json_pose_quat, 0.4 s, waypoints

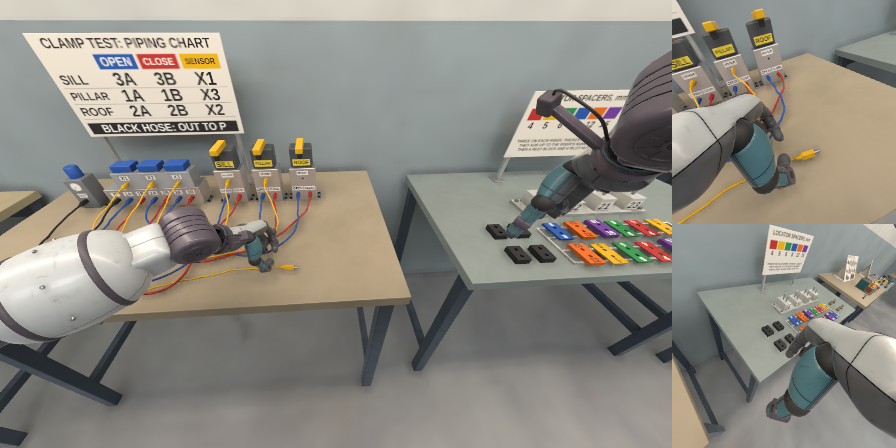R 540 -392 258, 14 17 -98, 50 -86 -7, 60, tips 22 3 153, 21 113 154, 9 54 92. L 680 138 37, 0 -35 -94, -100 9 -3, 13, tips 24 -34 133, 26 -82 135, 9 -54 93. Base. Head -4 40. Camera 227 -6 533, 76 -5 -64, -7 -100 0
{"right": {"position": [0.540, -0.392, 0.258], "rotation": [0.063, -0.961, -0.253, -0.091], "gripper": 0.060, "thumb": [0.022, 0.003, 0.153], "index": [0.021, 0.113, 0.154], "middle": [0.009, 0.054, 0.092]}, "left": {"position": [0.680, 0.138, 0.037], "rotation": [0.119, 0.664, -0.727, 0.129], "gripper": 0.013, "thumb": [0.024, -0.034, 0.133], "index": [0.026, -0.082, 0.135], "middle": [0.009, -0.054, 0.093]}, "base": [0.000, 0.000, 0.000], "head": [-0.070, 0.699]}

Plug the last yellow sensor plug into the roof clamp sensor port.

{"right": {"position": [0.540, -0.392, 0.257], "gripper": 0.061, "thumb": [0.021, 0.003, 0.153]}, "left": {"position": [0.671, 0.109, 0.015], "rotation": [0.120, 0.659, -0.731, 0.129], "thumb": [0.024, -0.035, 0.133], "index": [0.026, -0.082, 0.136]}}
